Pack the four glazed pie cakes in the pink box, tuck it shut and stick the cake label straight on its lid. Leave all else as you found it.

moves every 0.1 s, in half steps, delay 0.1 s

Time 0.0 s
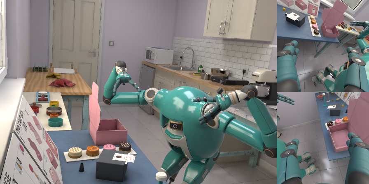C512 R488582626524552418403514481126t500425646i512574647m488574647e456615709 L576580549413546515495460592126t500575645i512426647m488426647e667616538

hold
E490504
E465512
E434523
E410531
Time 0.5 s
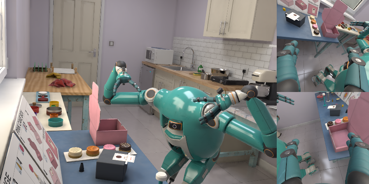C512 R488582626524552418403514481126t500425646i512574647m488574647e456615709 L576580549413546515495460592126t500575645i512426647m488426647e667616538

E404534
E420528
E451517
hold
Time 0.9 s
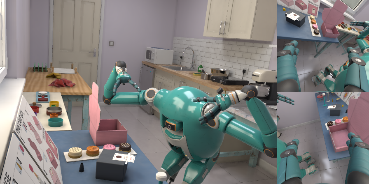C512 R488582626524552418403514481126t500425646i512574647m488574647e456615709 L576580549413546515495460592126t500575645i512426647m488426647e667616538

hold
hold
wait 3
R500498500 L500498500
R500492500e505484516 L500492500e492498494
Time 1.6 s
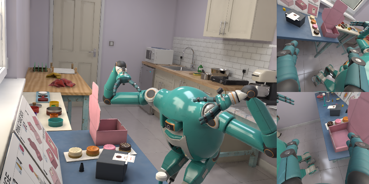C512 R488582626524552418403514481126t500425646i512574647m488574647e456615709 L576580549413546515495460592126t500575645i512426647m488426647e667616538

R502480501e509466532 L502480501e486490489
R502468501e512452534 L502468501e486480489
R502458501e512444531 L502460501e487468490
R500450500499500502500e511434528 L500450500499500502500e487458490
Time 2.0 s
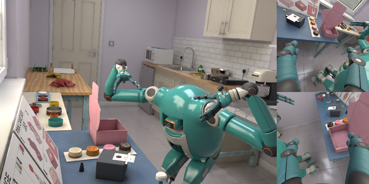C512 R488578626524552418403513481126t500425646i512574647m488574647e458608714 L576576549413546515495460592126t500575645i512426647m488426647e665613536

R500446500e509432524 L500446500e488454489
R502452501e507444518 L502454501e490458493
R502458501e508452513 L502460501e494462495
R500464500e509460512 L500464500e496468499
